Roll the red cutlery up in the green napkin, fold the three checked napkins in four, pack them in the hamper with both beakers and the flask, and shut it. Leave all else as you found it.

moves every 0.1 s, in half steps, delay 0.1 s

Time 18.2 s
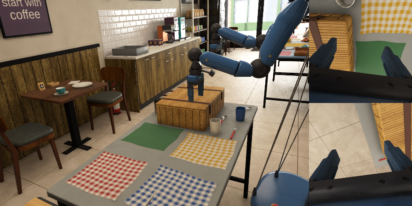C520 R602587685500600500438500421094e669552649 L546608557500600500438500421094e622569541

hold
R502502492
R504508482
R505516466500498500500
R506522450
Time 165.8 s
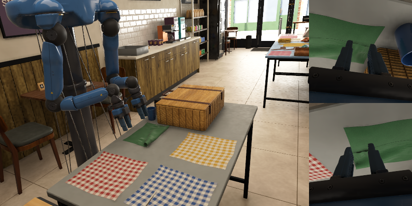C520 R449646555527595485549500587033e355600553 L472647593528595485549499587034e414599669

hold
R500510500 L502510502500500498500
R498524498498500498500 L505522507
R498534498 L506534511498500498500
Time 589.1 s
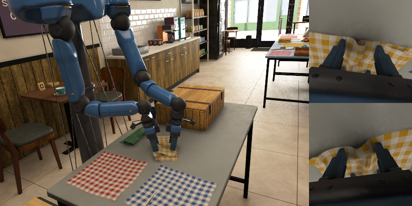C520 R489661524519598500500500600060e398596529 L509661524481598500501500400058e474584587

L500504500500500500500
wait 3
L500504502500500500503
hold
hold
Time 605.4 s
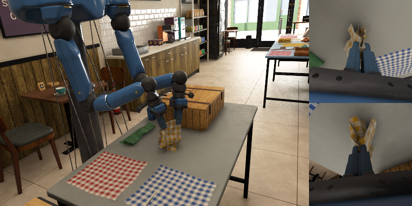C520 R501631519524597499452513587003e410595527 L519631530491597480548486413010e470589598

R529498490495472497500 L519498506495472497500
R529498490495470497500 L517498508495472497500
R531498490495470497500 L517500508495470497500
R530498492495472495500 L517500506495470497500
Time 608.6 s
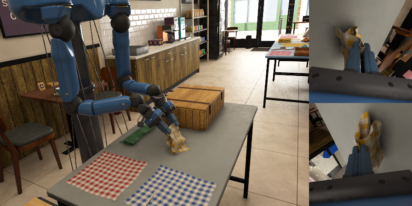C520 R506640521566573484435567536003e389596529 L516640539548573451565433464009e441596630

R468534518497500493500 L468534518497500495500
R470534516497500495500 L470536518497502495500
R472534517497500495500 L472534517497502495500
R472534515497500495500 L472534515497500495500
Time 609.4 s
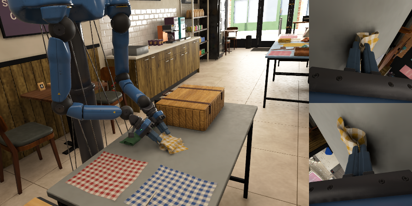C520 R494655527572567482440573533003e376594526 L504655545553567448559427467009e435593642

R491520504 L491520506
R495510503 L495512503
hold
R498502500500500500500
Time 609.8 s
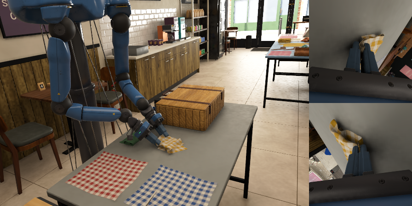C520 R493658528572567482440573533003e376594526 L503659546553567448559427467009e435593643

L500500500500500500500
hold
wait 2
L502496498500500500510
L504494499500500500516
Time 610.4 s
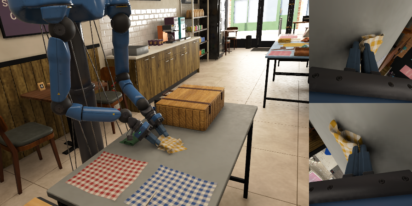C520 R492658528572567482440573533003e375594526 L503659546553567448559427467009e435593643

L502490498500500502500
L500490500503500505519
L492490507508500512500
L483490513512500521500
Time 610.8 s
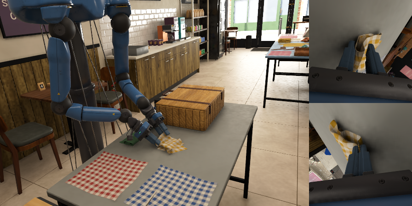C520 R492658528572567482440573533003e375594526 L503657547551569449561429466028e435593643

L478488516515500526503
L481486514515498526500
L490480508517498524500
L501472504521498525500
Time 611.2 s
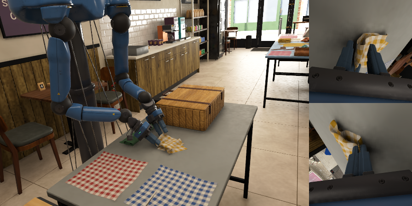C520 R492658528572567482440573533003e375594526 L499654549539581456572443460031e435593642

L510466500523498525500
L517466495522496523497
L527470489520496521500
L532476482521498519494
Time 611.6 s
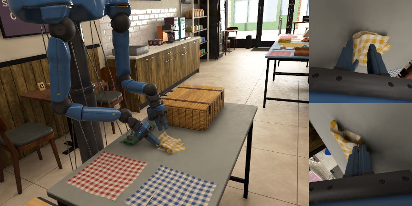C520 R492658528572567482440573533003e375594526 L501647550524593471582464454031e440595632

L538484473517498514500
L542494468512498511497
L542498468509500508500
L542498466509500508497
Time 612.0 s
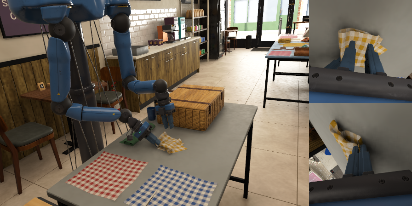C520 R492658528572567482440573533003e375594526 L509644544513598483585480452023e452596616

L542498466509498508500
L542498466511498506500
L542500466511500506500
L540500466509500508495
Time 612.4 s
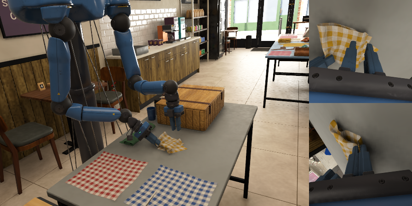C520 R492658528572567482440573533003e375594526 L518644537508599490587489451020e463592604

L540498467509500508500
L539498469507500506500
L532498474505500503500
L522498482505500503500
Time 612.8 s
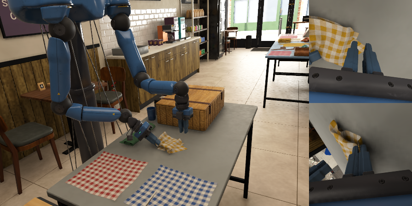C520 R492658528572567482440573533003e375594526 L527644529502600497587497451015e474586592

L510498492
hold
hold
hold
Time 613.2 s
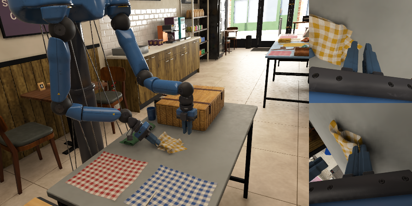C520 R492658528572567482440573533003e375594526 L530644527500600499587500451015e477583587

L497506495500508500496
L494514489500518500494
L493518484500526500500
L491520484500532500497
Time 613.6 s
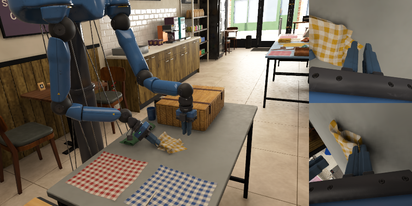C520 R492658528572567482440573533003e375594526 L529645526500600499584500445010e477582587

L490522481500534500500
L490524481498534500495
L489526483498532500500
L491528486500530500500
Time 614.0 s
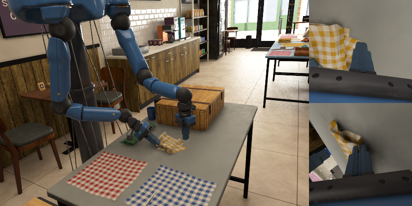C520 R492658528572567482440573533003e375594526 L527650522500600499567499426000e478581584

L494528489500524500500
L498526491500516500500
L497524495500510498500
L498522498498508498500
